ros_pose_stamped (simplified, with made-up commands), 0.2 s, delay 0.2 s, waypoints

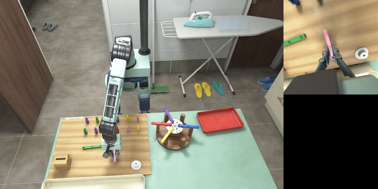R 618 -70 32, 0 -1 -100, -1 100 -1, 13. Base. Camera 1163 82 1131, -67 1 -74, 4 100 -2
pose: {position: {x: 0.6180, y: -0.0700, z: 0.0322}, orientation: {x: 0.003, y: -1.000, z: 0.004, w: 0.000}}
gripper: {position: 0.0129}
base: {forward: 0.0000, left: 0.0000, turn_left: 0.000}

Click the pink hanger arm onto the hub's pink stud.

pose: {position: {x: 0.6180, y: -0.0700, z: 0.0472}, orientation: {x: 0.004, y: -1.000, z: -0.001, w: 0.000}}
gripper: {position: 0.0001}
base: {forward: 0.0000, left: -0.0004, turn_left: 0.000}
